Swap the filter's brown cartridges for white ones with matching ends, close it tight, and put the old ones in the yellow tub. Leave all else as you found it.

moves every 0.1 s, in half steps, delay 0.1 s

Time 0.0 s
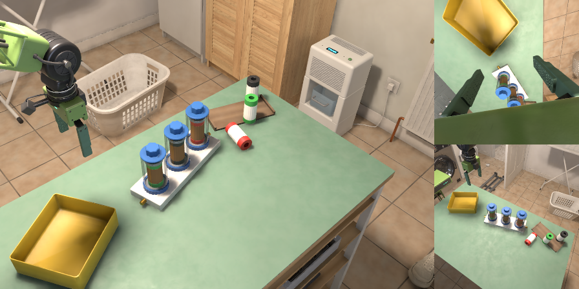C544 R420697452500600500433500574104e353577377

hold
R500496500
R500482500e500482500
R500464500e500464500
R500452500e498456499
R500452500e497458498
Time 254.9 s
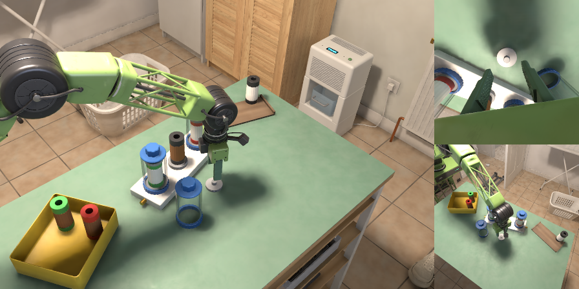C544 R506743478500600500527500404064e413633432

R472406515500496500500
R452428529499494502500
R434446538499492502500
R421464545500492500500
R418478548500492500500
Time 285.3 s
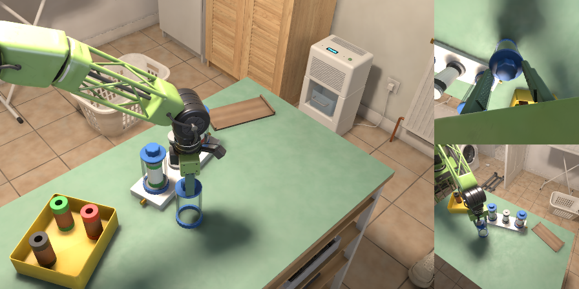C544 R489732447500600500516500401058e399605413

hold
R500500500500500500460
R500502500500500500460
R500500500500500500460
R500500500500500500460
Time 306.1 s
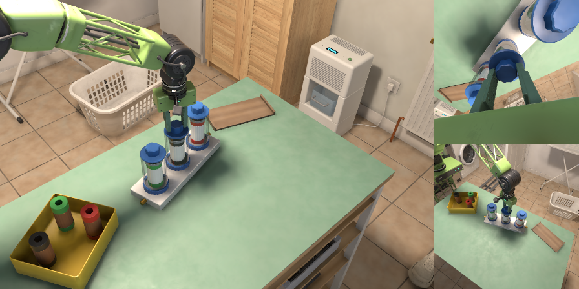C544 R478723494500600500402500481038e391610438

R500500500500580500500
R500500500500580500500
R500500500500580500500
R500500500501580498500
R500500500501580498500
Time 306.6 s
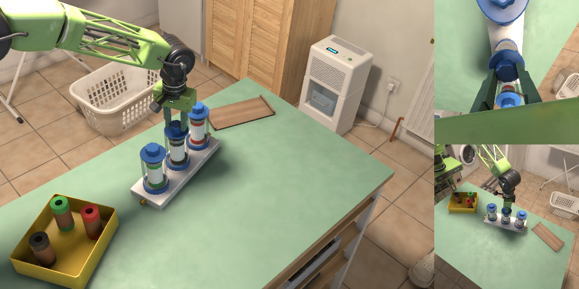C544 R478724494500600500413500549038e391610438

R500500500500580500500
R500500500500580500500
R500500500500580500500
R500500500500580500500
R500500500500578500500
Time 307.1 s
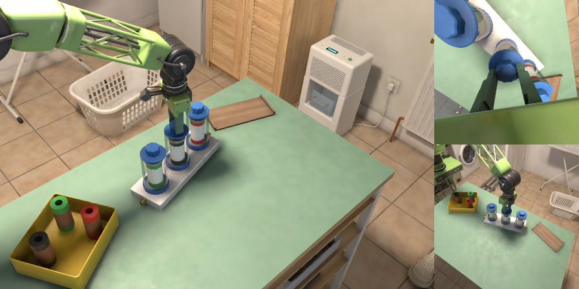C544 R478724494500600500479500598038e391610438

R500500500500578500500
R500500500500580500500
R499500502500580500500
R499500502500580500500
R500500500500580500500
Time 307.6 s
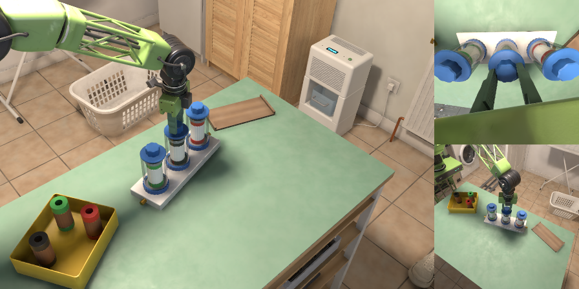C544 R478724494500600500546500589038e391610438

R500500500500580500500
R500500500498580499500
R499500502498580499500
R499500502500580500500
R500500500501580498500
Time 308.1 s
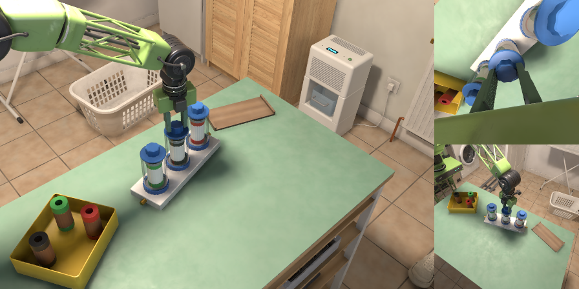C544 R478724494500600500595500531038e391610438

R500500500501578498500
R499500502500578500500
R501500503500580500500
R501500503501580498500
R502500501501580498500
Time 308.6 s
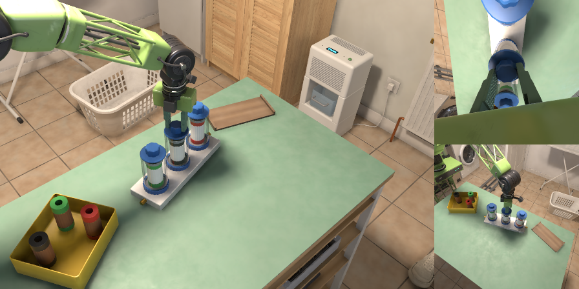C544 R478724494500600500590500457038e391610438

R502500501501574498510
R501500503501546498500
hold
R500500500
R501500498500494500500
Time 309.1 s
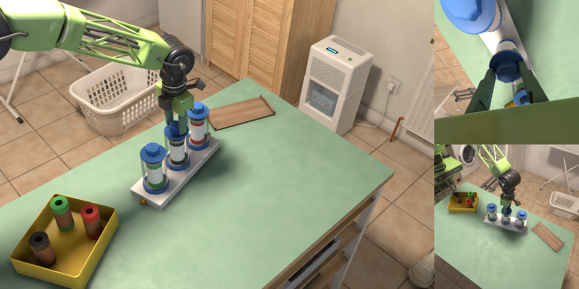C544 R478724494500600500569500428048e391610439

R500500500500466500500
R500500500498436499500
R500500500498422499500
R500500500499420502500
R500500500499420502500
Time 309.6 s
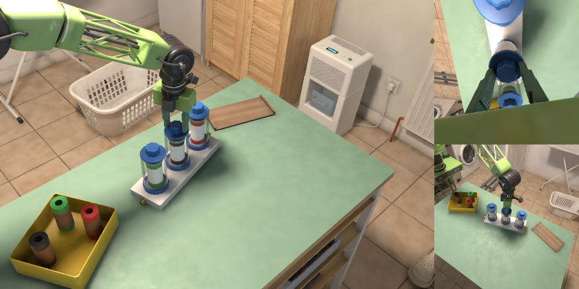C544 R478724494500600499597500476048e391610439

R500500500500420500500
R500500500500420500500
R500500500500420500500
R500502500500420500500
R500500500500420500500
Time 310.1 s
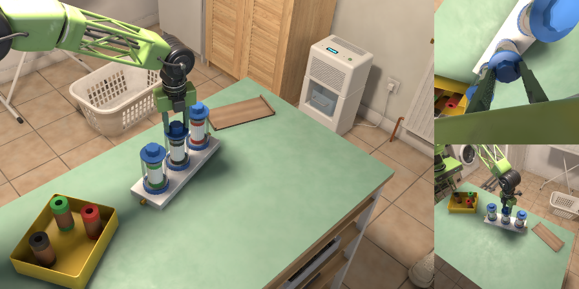C544 R478724494501600500586500551048e391610439

R500500500500422500500
R500500500500422500500
R500498500499420502500
R500500500499420502500
R500502500500420500500
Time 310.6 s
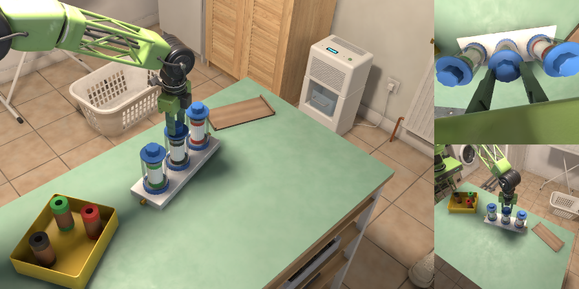C544 R478724494500600500519500598048e391610439

R498500499500420500500
R500500500500420500500
R500500500500420500500
R500500500500422500500
R500500500500422500500
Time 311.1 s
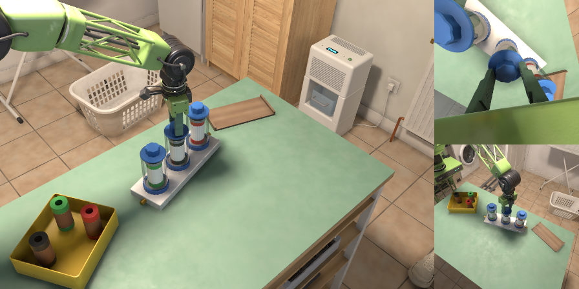C544 R478724494500600500452500588048e391610439

R500500500500420500500
R500500500500420500500
R500500500498420499500
R500500500498420499500
R500500500500420500500
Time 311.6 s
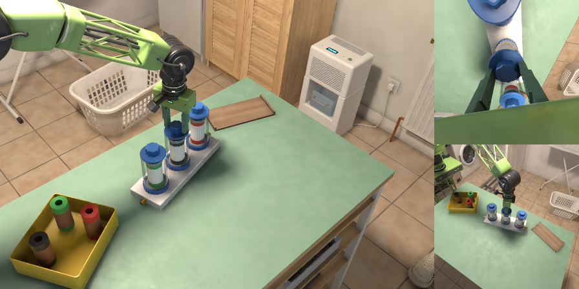C544 R478724494501600500402501522048e390610439

R501500498500420500500
R500500500499420502500
R500500500499422502500
R500500500500422500500
R500500500500426500500
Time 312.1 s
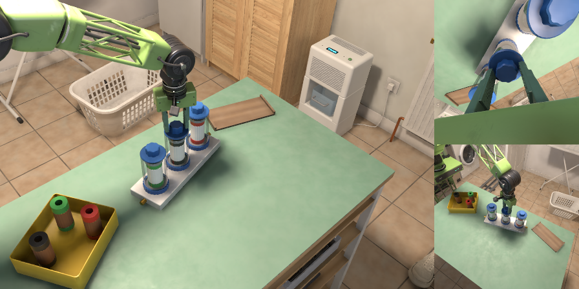C544 R478724494500600500414500448048e391610439

R500498500500454500500
hold
R500500500500498500500
R500500500500500500482
hold
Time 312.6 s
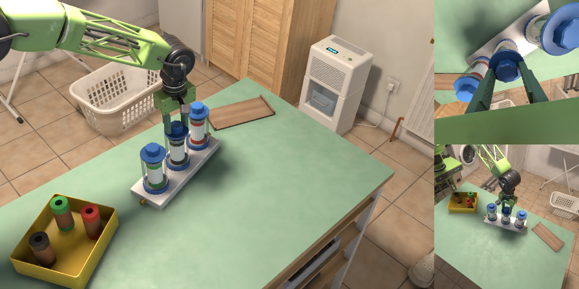C544 R478724494500600500422500437042e391610439

hold
hold
hold
hold
R500498500501534498500
R500500500501568498500
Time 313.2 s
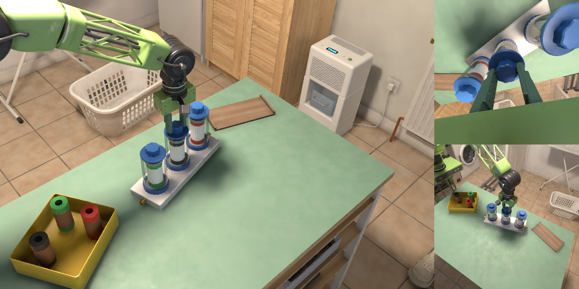C544 R478724494500600500420500440038e391610439

R500500500501580498500
R500500500501580498500
R500500500501580498500
R500500500501580498500
R500500500501580498500
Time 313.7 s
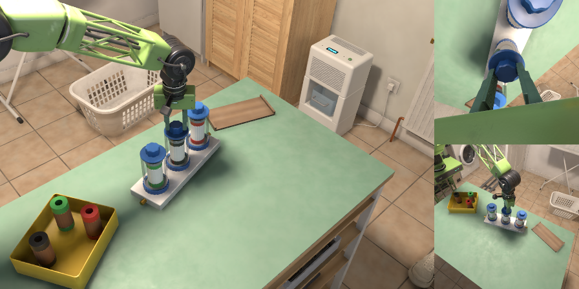C544 R478724494500600500401500512038e391610439

R500500500501580498500
R500500500501580498500
R500500500499580497500
R500500500499580497500
R500500500499580497500
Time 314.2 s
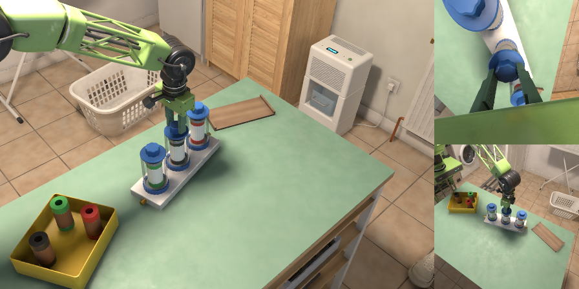C544 R478724494500600500438500578038e391610439

R500500500499580497500
R500500500499580497500
R500500500498578499500
R500500500498578499500
R500500500500580500500
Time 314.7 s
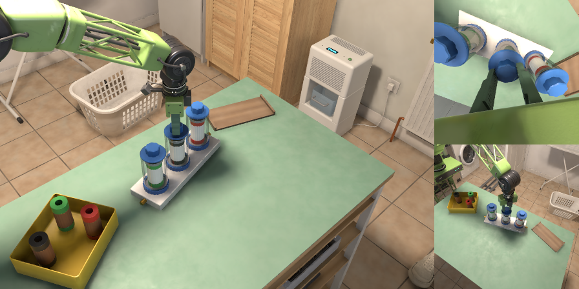C544 R478724494500600500509500600038e391610438

R500500500500580500500
R499500502500580500500
R499500502500580500500
R499500502500580500500
R500500500500580500500
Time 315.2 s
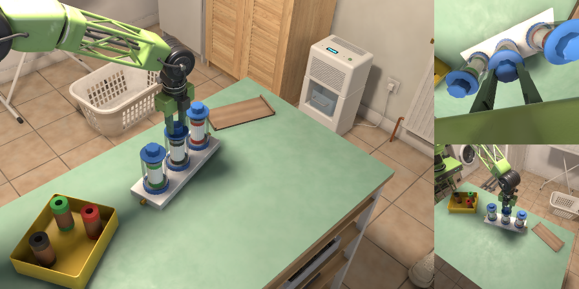C544 R478725494500600500576500565038e391610439

R500500500500580500500
R499500502500580500500
R499498502500574500500
R499498502500564500500
R500498500500560500500
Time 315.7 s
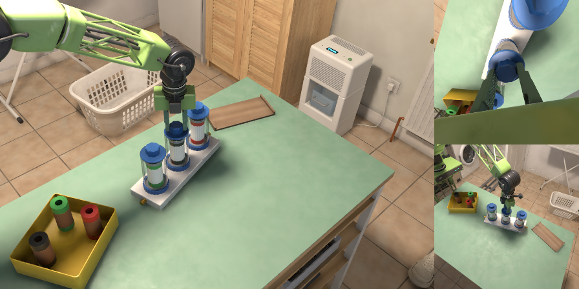C544 R478725494500600500600500497038e391610439

R500498500500560500500
R499498502500544500500
R500500500
hold
hold
